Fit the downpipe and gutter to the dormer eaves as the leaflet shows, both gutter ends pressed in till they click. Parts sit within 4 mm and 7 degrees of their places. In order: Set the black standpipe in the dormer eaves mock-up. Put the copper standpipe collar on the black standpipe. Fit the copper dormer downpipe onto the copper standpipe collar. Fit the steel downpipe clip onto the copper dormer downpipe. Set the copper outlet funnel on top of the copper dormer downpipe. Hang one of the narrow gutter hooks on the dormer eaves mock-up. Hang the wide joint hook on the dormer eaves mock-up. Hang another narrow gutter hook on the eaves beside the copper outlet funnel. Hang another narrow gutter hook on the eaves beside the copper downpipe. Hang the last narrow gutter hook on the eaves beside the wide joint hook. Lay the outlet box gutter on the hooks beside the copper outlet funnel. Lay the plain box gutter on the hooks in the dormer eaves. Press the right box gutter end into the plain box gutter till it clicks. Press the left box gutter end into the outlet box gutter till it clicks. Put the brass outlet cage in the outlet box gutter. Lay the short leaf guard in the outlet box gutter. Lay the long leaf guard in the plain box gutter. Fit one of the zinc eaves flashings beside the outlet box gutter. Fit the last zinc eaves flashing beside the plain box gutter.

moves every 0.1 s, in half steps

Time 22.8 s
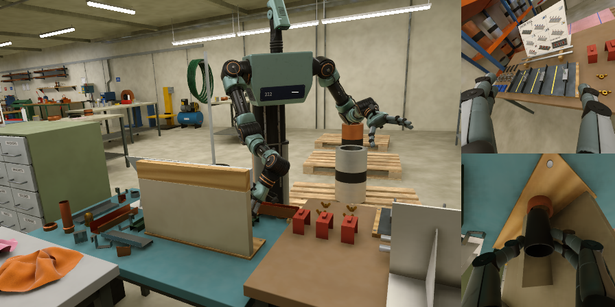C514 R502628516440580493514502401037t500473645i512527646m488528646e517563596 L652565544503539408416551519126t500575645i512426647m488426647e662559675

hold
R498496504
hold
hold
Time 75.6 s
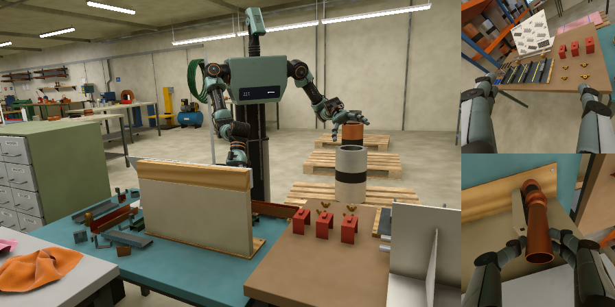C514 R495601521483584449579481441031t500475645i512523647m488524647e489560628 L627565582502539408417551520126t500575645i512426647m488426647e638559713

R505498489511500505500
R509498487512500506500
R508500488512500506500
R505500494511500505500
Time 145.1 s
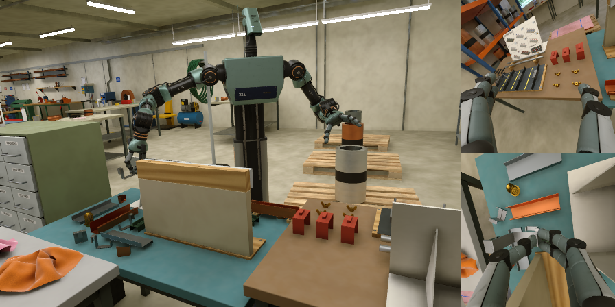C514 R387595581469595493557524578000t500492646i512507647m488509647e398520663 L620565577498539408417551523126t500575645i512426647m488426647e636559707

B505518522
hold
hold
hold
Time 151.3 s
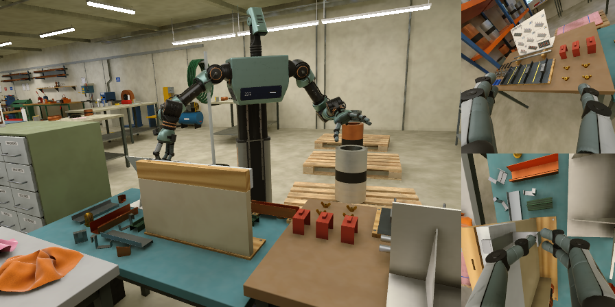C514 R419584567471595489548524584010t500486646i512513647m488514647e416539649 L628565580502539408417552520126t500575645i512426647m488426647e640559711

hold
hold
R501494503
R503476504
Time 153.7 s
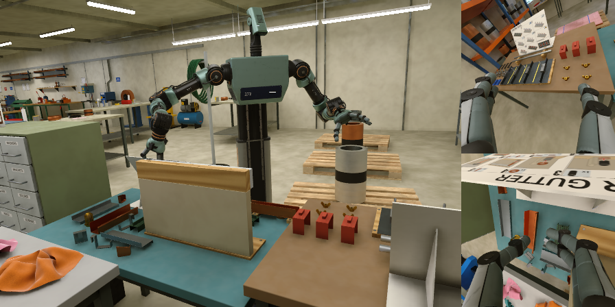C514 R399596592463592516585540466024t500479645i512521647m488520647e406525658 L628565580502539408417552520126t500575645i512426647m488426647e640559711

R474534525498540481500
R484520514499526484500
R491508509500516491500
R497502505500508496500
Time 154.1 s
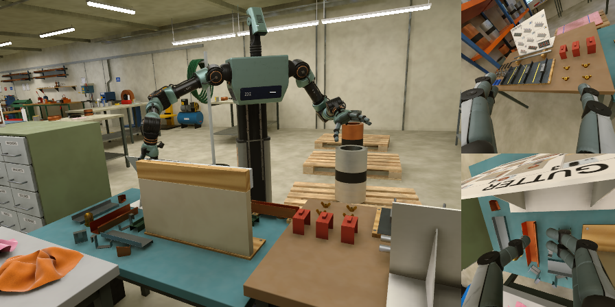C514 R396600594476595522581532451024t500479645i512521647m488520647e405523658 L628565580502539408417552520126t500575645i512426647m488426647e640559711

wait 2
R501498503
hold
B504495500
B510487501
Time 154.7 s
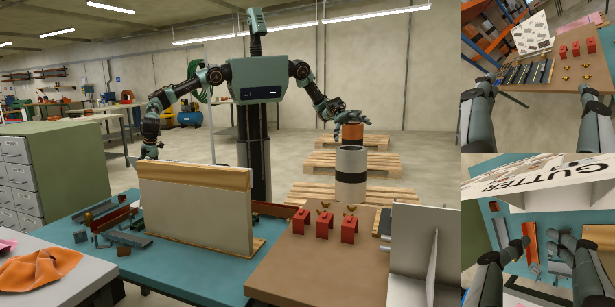C514 R396600594476595522581532451024t500479645i512521647m488520647e405523658 L628565580502539408417552520126t500575645i512426647m488426647e640559710

B517478501
B524469501
B530461501
B535454502
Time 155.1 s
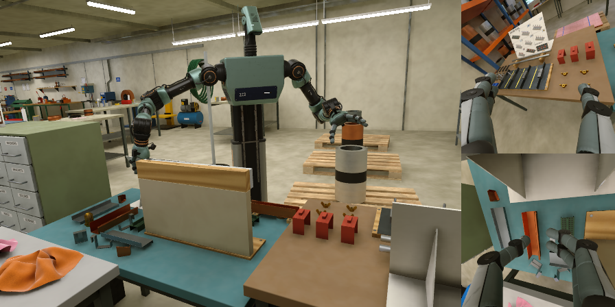C514 R387600583476595521581532451024t500479645i512521647m488520647e395523646 L619565570502539408417551520126t500575645i512426647m488426647e630559699

B539449502
B542446502
B542445502
B542445502
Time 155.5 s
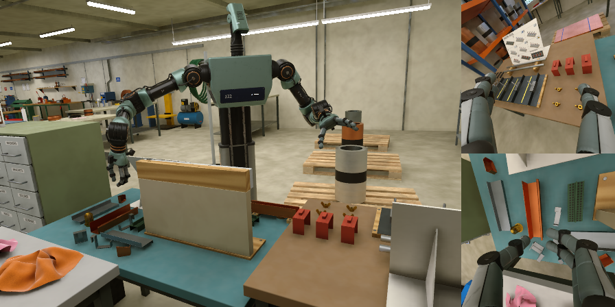C514 R368600561476595521582532452024t500479645i512521647m488520647e376523625 L600565549503539408417552519126t500575645i512426647m488426647e611559680

B540448502
B537452501
B533457501
B528463501
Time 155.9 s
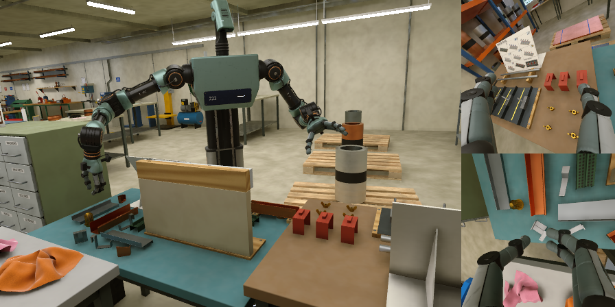C514 R351600541476595521582532452024t500479645i512521647m488520647e359523605 L583565530503539408417552519126t500575645i512426647m488426647e594559661

B521472501
B515480501
B508490501
hold
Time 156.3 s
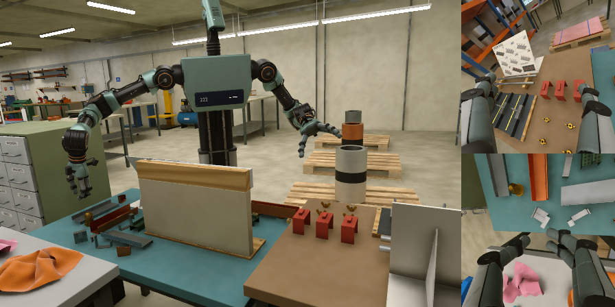C514 R343601532476595522582532452024t500479645i512521647m488520647e351522596 L576565521504539408417552519126t500575645i512426647m488426647e587559653

hold
hold
hold
hold
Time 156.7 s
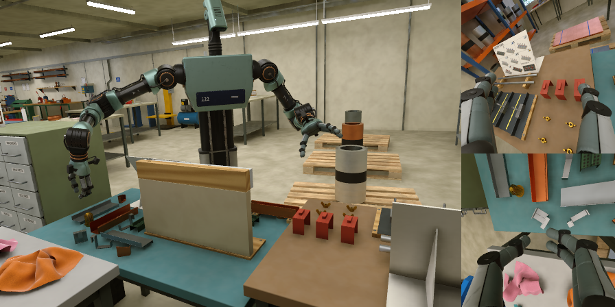C514 R344600533476595521582532452024t500479645i512521647m488520647e352523596 L577565523503539408416551519126t500575645i512426647m488426647e586559653

hold
hold
hold
R503496504500502500500
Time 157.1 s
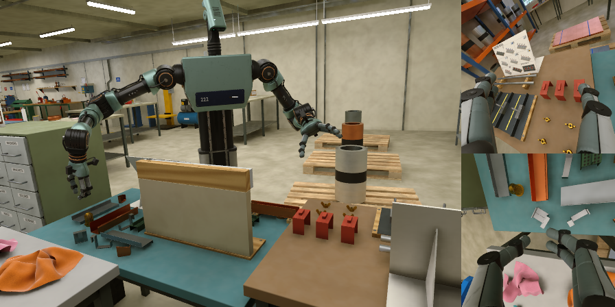C514 R344600532476595521582532452024t500479645i512521647m488520647e352523596 L576565522503539408416552519126t500575645i512426647m488426647e586559653

R499502506497512501500
R495508509495522502500
R492514512494538503500
R492520516491550504500
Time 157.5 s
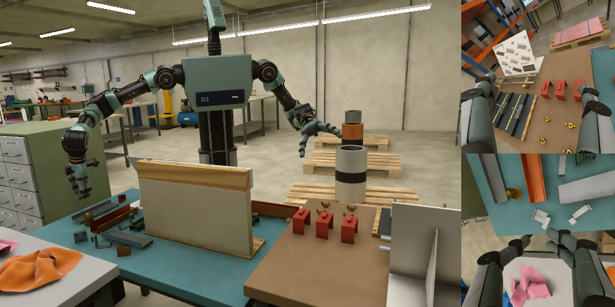C514 R343602534478595522573531439024t500479645i512521647m488520647e352523597 L576565522503539408416552519126t500575645i512426647m488426647e586559653

R490526520489562508500
R486526522488570510500
R487526520489574508500
R487526520489574508500
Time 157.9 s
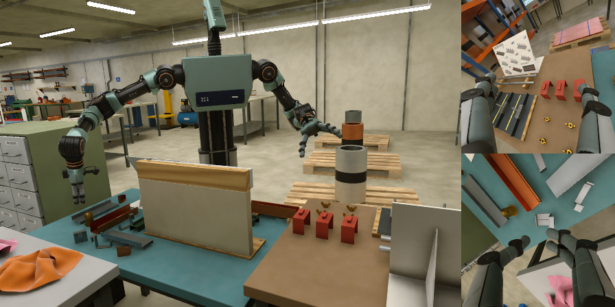C514 R341607537483596524540529413024t500479645i512521647m488520647e352524598 L576565522503539408416552519126t500575645i512426647m488426647e586559653

R489526517488574510500
R490524515488574510500
R491522513488574510500
R491522513488574510500
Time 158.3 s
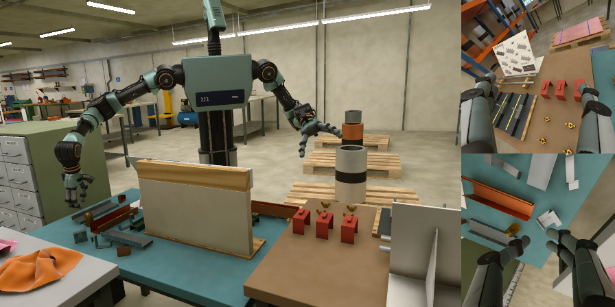C514 R338614540491597523481521404024t500479645i512521647m488520647e352525599 L576565522503539408416552519126t500575645i512426647m488426647e586559653

R491520513488574510500
R492520512488576510500
R492518512488576510500
R493518510491576509500
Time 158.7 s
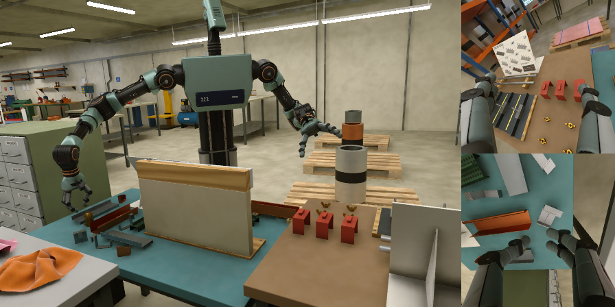C514 R337619542496598519433511426024t500479645i512521647m488520647e352524601 L576565522503539408416552519126t500575645i512426647m488426647e586559653

R490518511491576509500
R493518510491576509500
R492516512493574510500
R491518513494574508500
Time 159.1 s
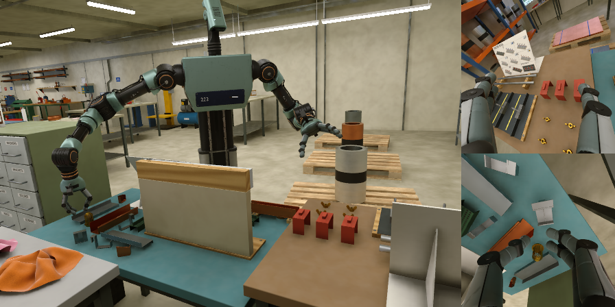C514 R335623544499599515404503471024t500479645i512521647m488520647e352525602 L576565522503539408416552519126t500575645i512426647m488426647e586559653

R491518513492576507500
R491518513492576507500
R489518512492574507500
R489520512491574504500
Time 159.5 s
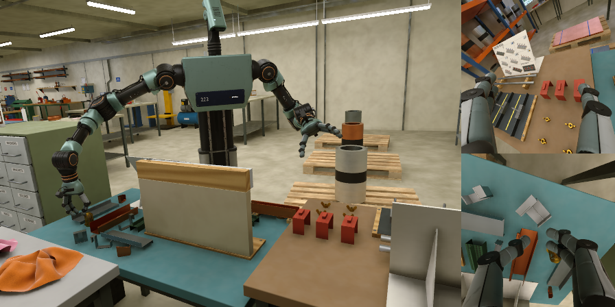C514 R333627546501600509403498525024t500479645i512521647m488520647e352525604 L576565522503539408416552519126t500575645i512426647m488426647e586559653

R489522512491576504500
R489522512491576504500
R490518511491570504500
R491516509492560503500
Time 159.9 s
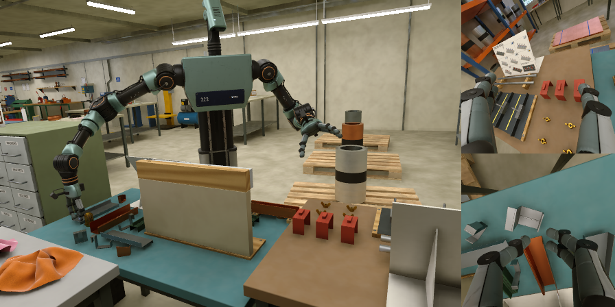C514 R330631548501600503425499566024t500479645i512521647m488520647e352526606 L576565522503539408416552519126t500575645i512426647m488426647e586559653

R492512507493546501500
R495508506496532500500
R497502505497520501500
R498500504497512501500
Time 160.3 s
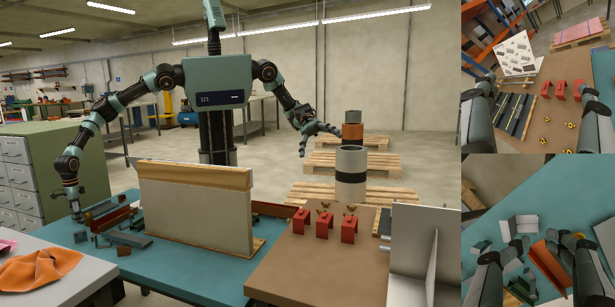C514 R329634549501600499450502587024t500479645i512521647m488520647e352527608 L576565522503539408416552519126t500575645i512426647m488426647e586559653

hold
R501498503500502500500
R502498501
hold
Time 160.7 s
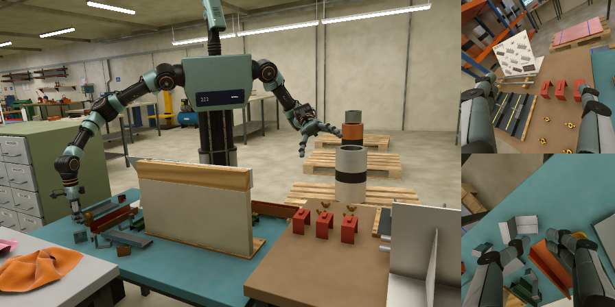C514 R328634549501600498453502588024t500479645i512521647m488520647e352526608 L576565522503539408416552519126t500575645i512426647m488426647e586559653

hold
hold
hold
R500514500t500501500i500499500m500499500
R499532497499500502500t500507498i500494498m500494498
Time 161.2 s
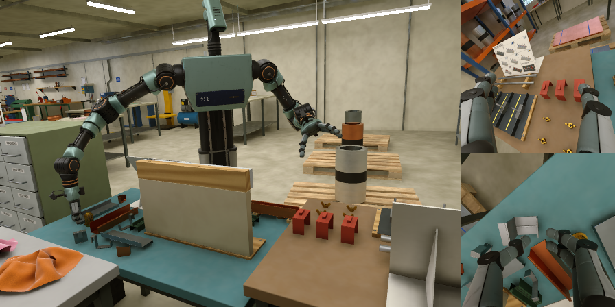C514 R328636549501600498452502588023t500479645i512520647m488520647e353528608 L576565522503539408416552519126t500575645i512426647m488426647e586559653

R502544496t500503500i500496500m500497500
R501542498t500506499i500495499m500495499
R500540500t500513495i500489497m500490497
R502538501t500502500i500498500m500499500
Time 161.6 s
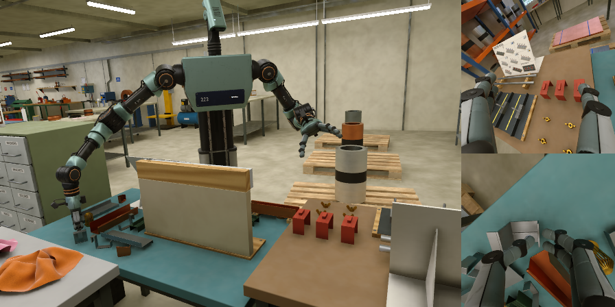C514 R328645548501600498453502588005t500489643i512512645m488512645e359540606 L576565522503539408416552519126t500575645i512426647m488426647e586559653

R501530503t500508497i500493498m500494498
R501520503t500493503i500505502m500505502
R501510503
Rt500493503
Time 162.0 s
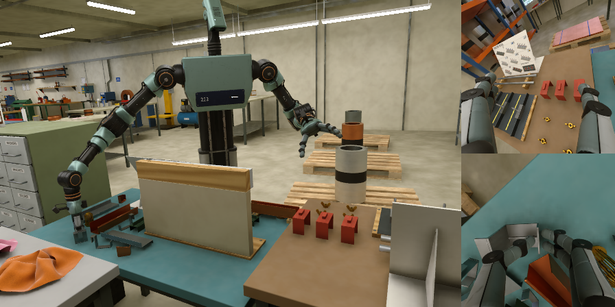C514 R328650548500600498453502588012t500485645i512514646m488515646e363544603 L576565522503539408416552519126t500575645i512426647m488426647e586559653

Rm500502501
Rt500503501i500496501m500497501
Rt500505500i500496500m500496500
Rt500505500i500495500m500495500
Rt500505500i500494500m500494500
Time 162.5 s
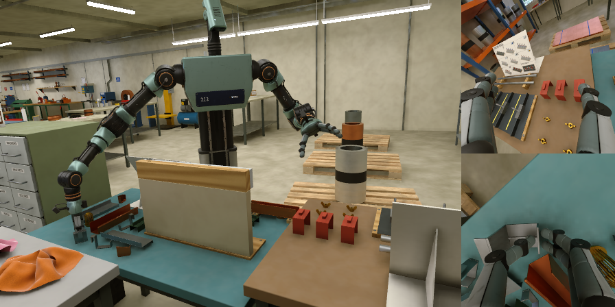C514 R328650548500600498453502588007t500488645i512512647m488513647e363544603 L576565522503539408416552519126t500575645i512426647m488426647e586559653

Rt500505500i500495500m500495500
Rt500505500i500495500m500495500
Rt500505500i500497500m500494500
Rt500509496i500492497m500493497
Rt500517490i500485493m500486493
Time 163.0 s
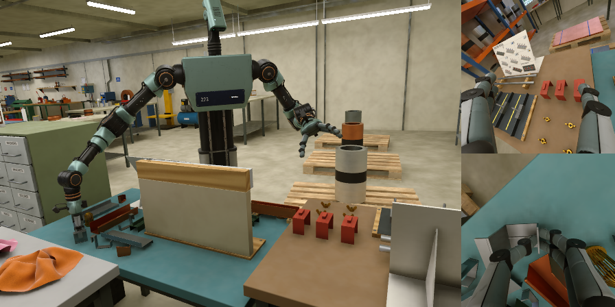C514 R328650548500600498453502588000t500492646i512508648m488508648e363544603 L576565522503539408416552519126t500575645i512426647m488426647e586559653

R500498500t500524484i500480489m500481489
Rt500523485
Rt500524486i500480490m500481490
hold
hold
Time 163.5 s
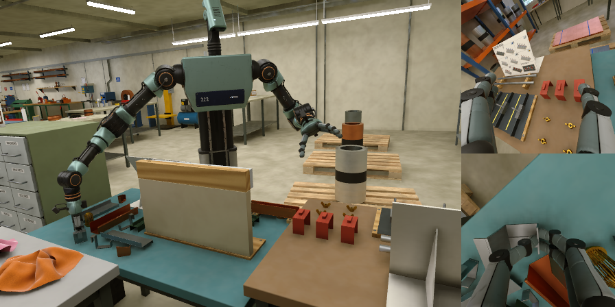C514 R328650548500600498453502588000t500493645i512507647m488507646e363544603 L576565522503539408416552519126t500575645i512426647m488426647e586559653

R501492503
R501474503
R499456502
R499454502
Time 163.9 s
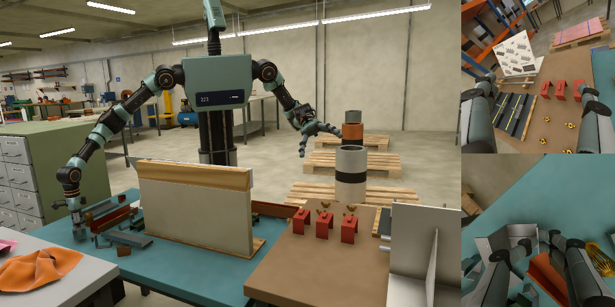C514 R328644548500600498453502588000t500493645i512507646m488507646e360541605 L576565522503539408416552519126t500575645i512426647m488426647e586559653

R502462501
R504478502
hold
hold
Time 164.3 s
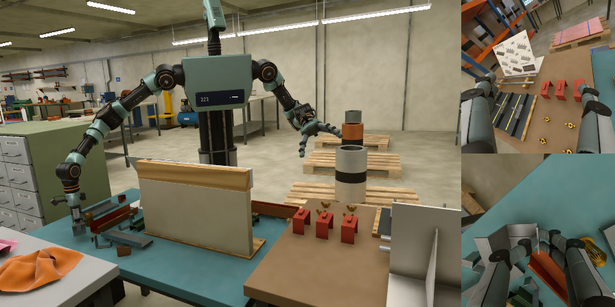C514 R328641548500600498453502588000t500493645i512507647m488507646e357536607 L576565522503539408416552519126t500575645i512426647m488426647e586559653

hold
R505488494501490498500
R512476486501478498500
R519462476503464499500
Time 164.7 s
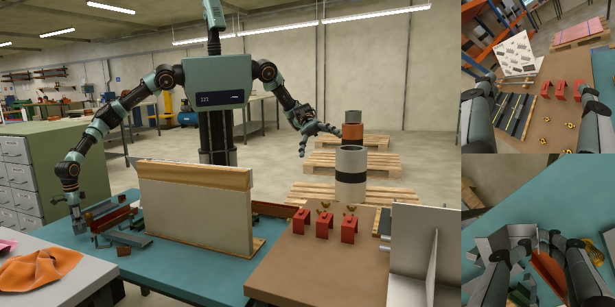C514 R330638546501600499444501583000t500493645i512507647m488507646e356535606 L576565522503539408416552519126t500575645i512426647m488426647e586559653

R524452472503452499500
R530442468505442498500
R535436467506432497500
R539434468506426497500
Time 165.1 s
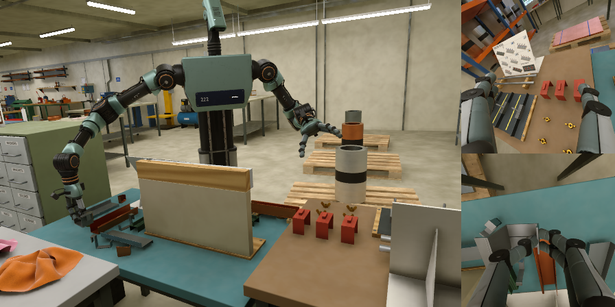C514 R336627539501600504414499551000t500493645i512507647m488507646e353529604 L576565522503539408416552519126t500575645i512426647m488426647e586559653

R540434471506426497500
R542436475508424497500
R541440478508424497500
R539446482506426497500
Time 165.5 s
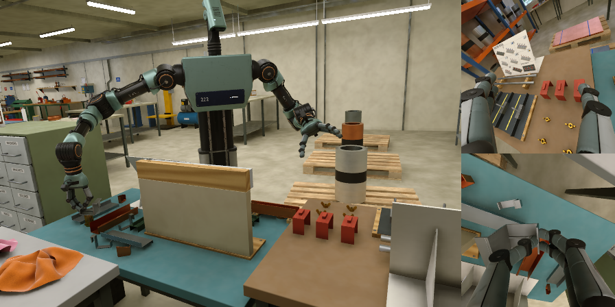C514 R344615534499600510400499499000t500493645i512507647m488507646e351523600 L576565522503539408416552519126t500575645i512426647m488426647e586559653

R536448483505424496500
R535452484505424496500
R533454483505422496500
R531458484505424496500
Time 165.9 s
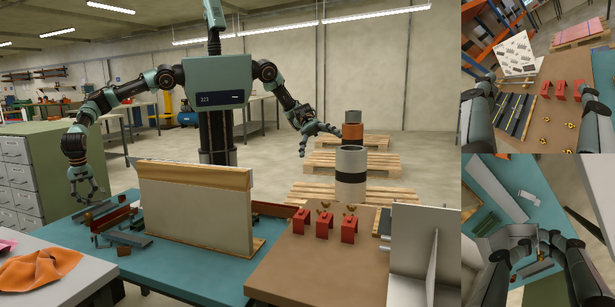C514 R351605530495599511416502446000t500493645i512507647m488507646e350518597 L576565522503539408416552519126t500575645i512426647m488426647e586559653

R529462483505424496500
R525466486505426496500
R523468485503424495500
R522468484502422496500
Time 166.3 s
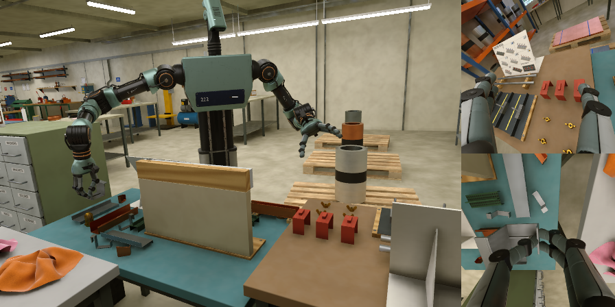C514 R356599526492599510456506410000t500493645i512507647m488507646e350518596 L576565522503539408416552519126t500575645i512426647m488426647e586559653

R521470486502424496500
R520470488505426496500
R519470490505426496500
R519470490506424497500
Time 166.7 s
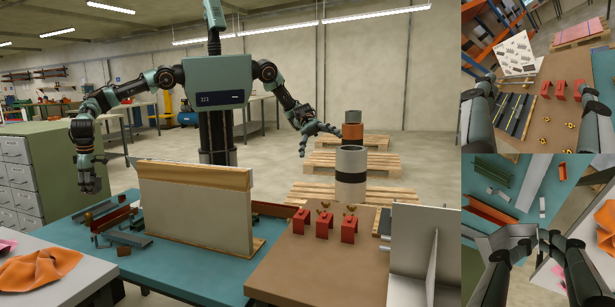C514 R360593523489599508509509401000t500493645i512507647m488507646e350517595 L576565522503539408416552519126t500575645i512426647m488426647e586559653

R516470490505424498500
R517470489506424497500
R518470491506424497500
R520470492506424497500
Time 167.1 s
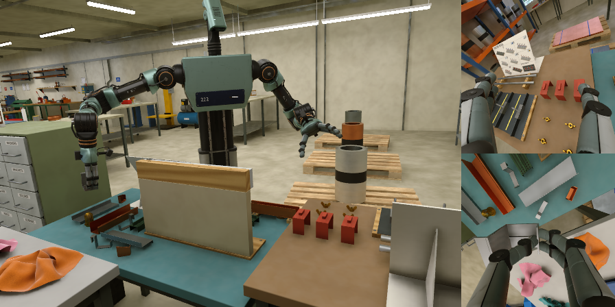C514 R363589520488599506554512417000t500493645i512507647m488507646e351518593 L576565522503539408416552519126t500575645i512426647m488426647e586559653

R520466492505424498500
R521466490505424498500
R521466490508424497500
R522464489508426497500
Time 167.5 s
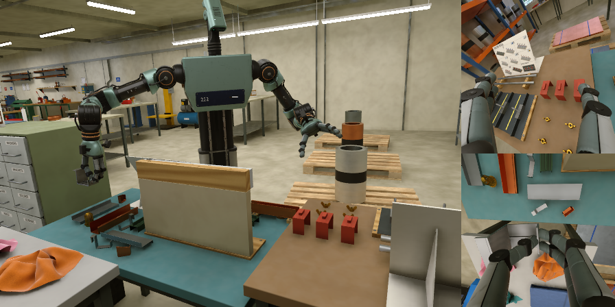C514 R368581518487599503593513465000t500493645i512507647m488507646e351518592 L576565522503539408416552519126t500575645i512426647m488426647e586559653

R524462488506424497500
R525460486505424496500
R527460487505426496500
R524462488504434497500
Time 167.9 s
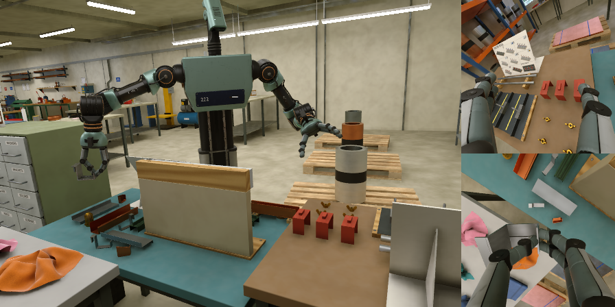C514 R373574514489599500598511517000t500493645i512507646m488507646e353521589 L576565522503539408416552519126t500575645i512426647m488426647e586559653

R521466490503444499500
R516474495501458498500
R511482497500472500500
R507488499500482500500 L501498503
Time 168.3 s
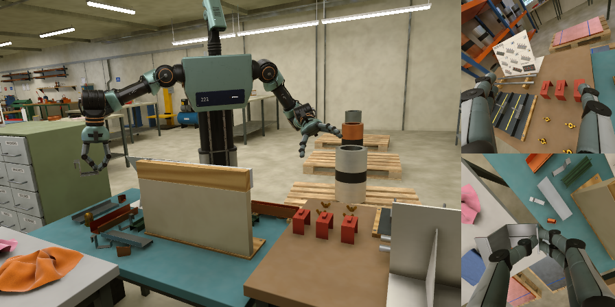C514 R375570512490599499590510541000t500493645i512507646m488507646e354523587 L576565522503539408416552519126t500575645i512426647m488426647e586559653

R504490500500488500500
R504492502500494500500
hold
hold
hold
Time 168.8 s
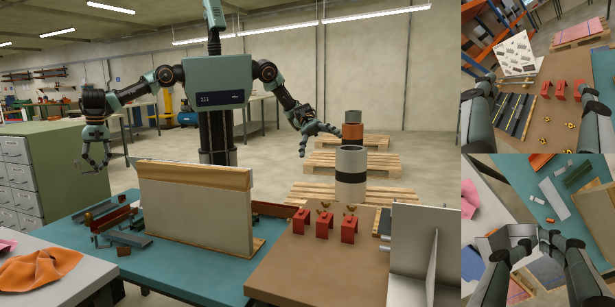C514 R376569512490600498588509547000t500493645i512507646m488507646e355524587 L576565522503539408416552519126t500575645i512426647m488426647e586559653

R501492503 L501494503
R501480503e500484500 L501480503e498484499
R501462503e500466500 L501462503e498464499
R500448504e500454500 L501450503e501452498
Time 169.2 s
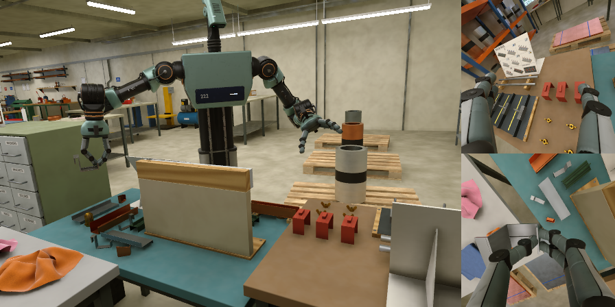C514 R376565512490600498588509546000t500493645i512507646m488507646e355520587 L576560522503539408416552519126t500575645i512426647m488426647e586556653

R500444504e499452497 L503448504e505452498
R501444503e499454497 L503446504e505454498
R501456503e503460499 L501456503e498458499
R501474503e504474502 L501476503e487472503
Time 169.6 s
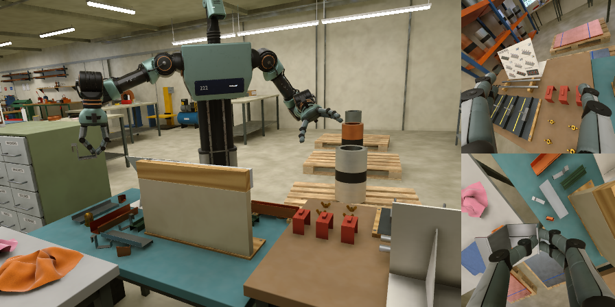C514 R376554512490600498588509546000t500493645i512507646m488507646e355510587 L576550522503539408416552519126t500575645i512426647m488426647e587546652

hold
hold
hold
hold
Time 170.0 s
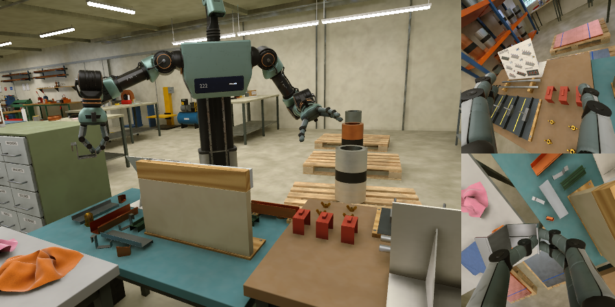C514 R376554512490600498588509546000t500493645i512507646m488507646e355509587 L576550522503539408416552519126t500575645i512426647m488426647e586544653

hold
B499502500
B498509500
B495519500
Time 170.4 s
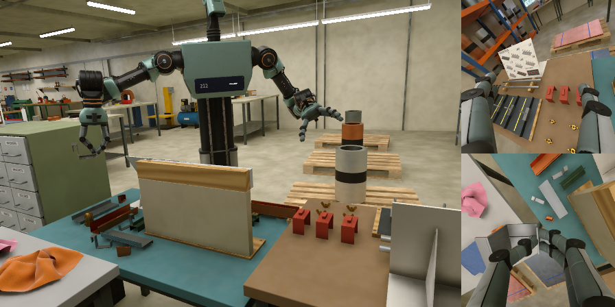C514 R377554512491600498588509546000t500493645i512507646m488507646e356508587 L577549523504539408417552519126t500575645i512426647m488426647e587544653

B493529500
B490539499
B488548499
R506494505499500502500 B485555499
